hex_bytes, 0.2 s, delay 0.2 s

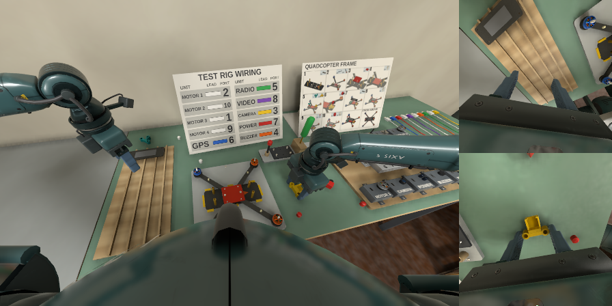R 222 460 256, 0 100 0, 31 0 -95, 52. L -285 329 268, 0 100 1, 81 0 -58, 68. Base. Head 0 48. Camera 477, 0 74 67, 100 0 0

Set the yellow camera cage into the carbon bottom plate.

80080078D8008008009EB800800800800800800624800800800800800
